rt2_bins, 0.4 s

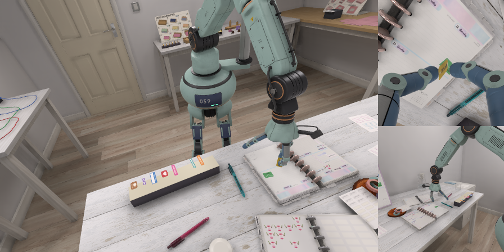R 509 229 846, 12 4 -99, 53 -85 4, 81, tips 0 -12 147, 18 10 147, -98 56 127. Base. Camera 942 23 1353, -78 -14 -62, -6 99 -14

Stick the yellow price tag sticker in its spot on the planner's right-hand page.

0 133 141 117 130 145 55 109 128 128 128 128 128 128 128 128 128 128 128 128
